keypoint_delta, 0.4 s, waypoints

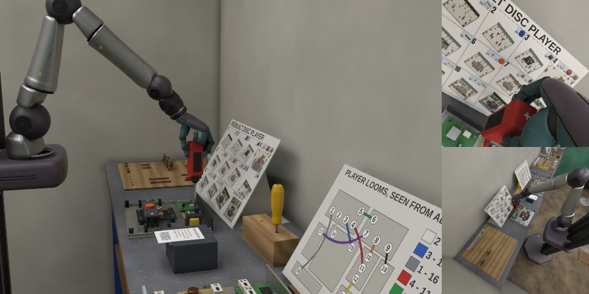R -76 342 1514, 0 100 0, 96 -1 27, 36, tips 12 20 124, 24 70 126, 6 72 125, -10 43 56, -22 42 51. Base. Camera 1368, 0 21 98, 100 -1 0

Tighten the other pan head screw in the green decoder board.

R500492499514499505485500496t511533489i497482495m499483493r500499500l501499501 B500500500
